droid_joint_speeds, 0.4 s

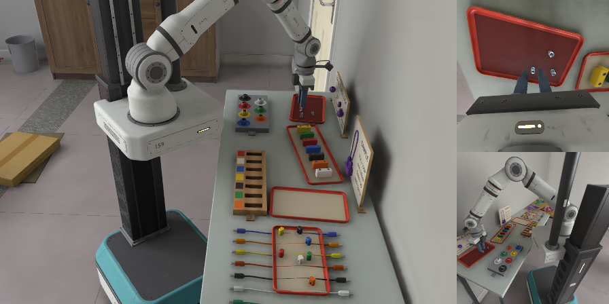R joints -85 51 91 -1 38 23, 116 589 42, 0 -1 -100, 88 -47 1, 21. Torso joints 522. Base. Camera 1222 -523 846, -68 47 -56, 57 82 0

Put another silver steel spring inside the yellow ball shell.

[0.00, 0.03, -0.01, 0.00, -0.02, 0.00, 0.81, 0.000, 0.000, 0.000, 0.000]
